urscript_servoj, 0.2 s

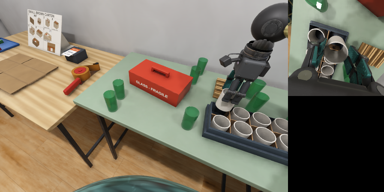R joints 132 52 65 125 -64 -85 -17, 561 -190 156, 0 0 -100, 99 -13 0, 58. Torso joints 466. Base. Camera 129 20 497, 69 19 -70, 26 -96 0
servoj([2.3124, 0.9128, 1.1382, 2.1780, -1.1113, -1.4792, -0.2900])
rq_move(124)
set_torso([0.466])
set_base([0.000, 0.000, 0.0000])

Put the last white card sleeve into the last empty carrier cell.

servoj([2.3085, 0.9145, 1.1321, 2.1853, -1.1204, -1.4685, -0.2863])
rq_move(125)
set_base([0.000, 0.000, -0.0003])
